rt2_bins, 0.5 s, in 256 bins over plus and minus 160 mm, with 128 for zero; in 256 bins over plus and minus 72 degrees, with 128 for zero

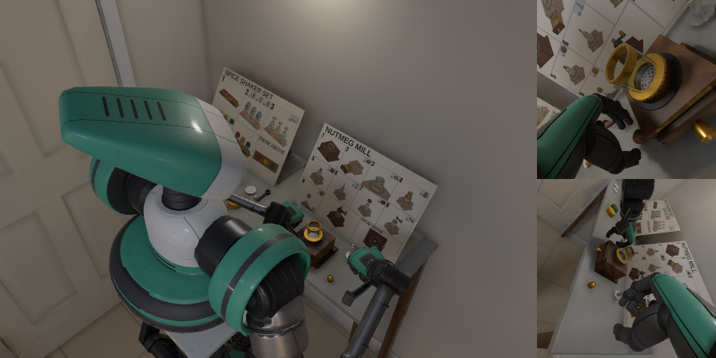R 353 -230 1034, 29 -1 -96, 32 94 9, 27, tips 15 26 124, 24 68 126, 6 68 125, -10 40 66, -21 39 60. L 401 88 919, 0 32 -95, -100 0 0, 37, tips 15 -21 125, 23 -72 126, 6 -73 125, -10 -41 66, -21 -39 60. Base. Camera -301 -532 2051, 51 51 -70, 70 -71 -1

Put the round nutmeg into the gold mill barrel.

0 128 128 128 128 128 128 183 128 128 128 128 128 128 128 128 128 128 128 128 128 128 128 128 128 113 128 128 128 156 128 128 128 128 128 128 128 128 128 128 128 128 128 128 128 128 128 128
